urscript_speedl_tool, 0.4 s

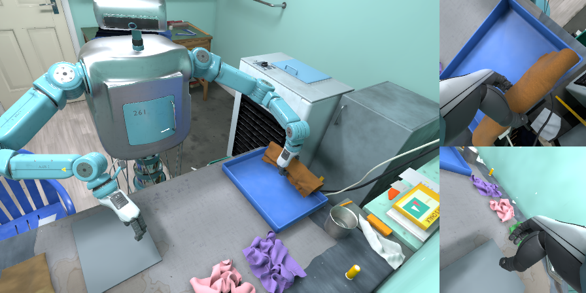R -195 682 417, 7 100 -5, 78 -9 -62, 45, tips 15 17 124, 21 76 125, 4 77 125. L 381 732 795, 59 72 36, 61 -69 38, 57, tips 15 -10 124, 21 -83 125, 4 -83 125. Base. Camera 814, 6 64 77, 100 -9 0

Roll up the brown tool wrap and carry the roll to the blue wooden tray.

speedl(in_tool([0.000, 0.000, 0.000, 0.00, 0.00, 0.00]), a=5) # right
rq_move(136) # right
set_thumb([0.000, 0.000, 0.000]) # right
set_index([0.000, 0.000, 0.000]) # right
set_middle([0.000, 0.000, 0.000]) # right
speedl(in_tool([-0.001, -0.036, 0.006, 0.00, 0.00, 0.00]), a=5) # left
rq_move(143) # left
set_thumb([0.000, 0.000, 0.000]) # left
set_index([0.000, 0.000, 0.000]) # left
set_middle([0.000, 0.000, 0.000]) # left
set_base([0.000, 0.000, 0.000])
